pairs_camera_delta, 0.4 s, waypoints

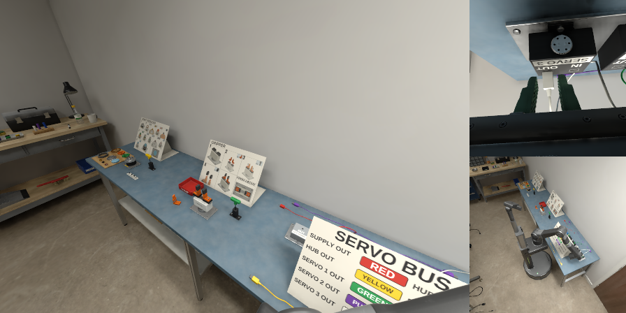R 766 492 523, 46 25 85, -81 -29 52, 28. Base. Camera 755, 0 -87 -50

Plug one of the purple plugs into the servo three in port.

position x=-23 y=-10 z=-36 rotation rx=-1.5 ry=-4.3 rz=-1.8 | base forward=+0 left=+0 turn_left=+0.0
